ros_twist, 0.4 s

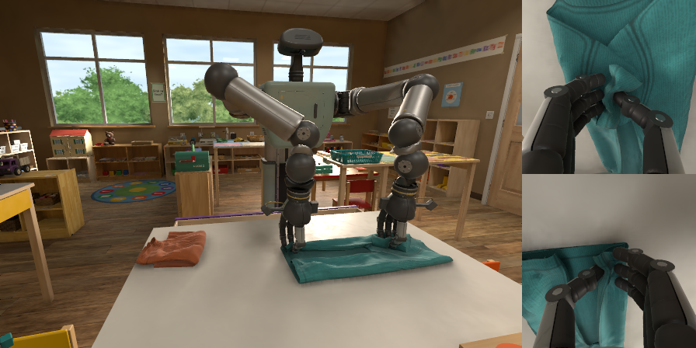R 540 -148 807, -15 0 -99, -99 -3 15, 12, tips 0 -15 145, 23 14 146, 0 14 146, -23 14 146. L 571 137 812, -15 1 -99, 95 -27 -15, 12, tips 0 15 145, 23 -14 146, 0 -14 147, -23 -14 146. Base. Camera 1166 -356 1167, -96 18 -23, 18 98 0

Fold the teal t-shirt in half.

right_twist: {linear: {x: 0.014, y: -0.001, z: 0.005}, angular: {x: 0.00, y: -0.10, z: 0.00}}
right_gripper: {position: 0.029}
right_thumb: {thumb_x: 0.000, thumb_y: -0.017, thumb_z: -0.001}
right_index: {index_x: 0.000, index_y: 0.020, index_z: 0.001}
right_middle: {middle_x: 0.000, middle_y: 0.018, middle_z: 0.000}
right_ring: {ring_x: 0.000, ring_y: 0.020, ring_z: 0.000}
left_twist: {linear: {x: 0.014, y: -0.004, z: 0.005}, angular: {x: -0.02, y: -0.11, z: 0.01}}
left_gripper: {position: 0.029}
left_thumb: {thumb_x: 0.000, thumb_y: 0.018, thumb_z: 0.001}
left_index: {index_x: 0.000, index_y: -0.022, index_z: 0.001}
left_middle: {middle_x: 0.000, middle_y: -0.022, middle_z: 0.000}
left_ring: {ring_x: 0.000, ring_y: -0.023, ring_z: 0.000}
cmd_vel: {linear: {x: 0.000, y: 0.000}, angular: {z: 0.000}}
